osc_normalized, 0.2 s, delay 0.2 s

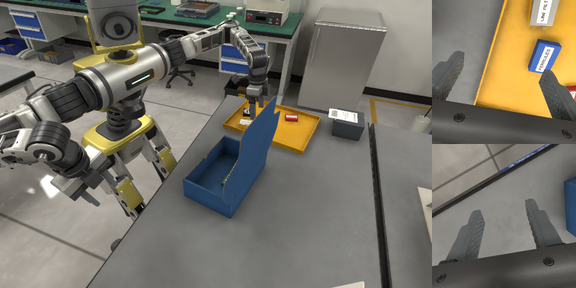R 278 -312 188, 0 28 -96, 0 96 28, 50. L 378 332 126, 11 1 -99, -15 99 -1, 90. Base. Camera 752 -517 702, -43 64 -64, 83 56 1

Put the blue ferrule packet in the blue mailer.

[0.000, 0.000, 0.000, 0.000, 0.000, 0.000, 0.10, 0.000, 0.186, -0.090, -0.002, 0.001, 0.023, -0.64, 0.000, 0.000, 0.000]
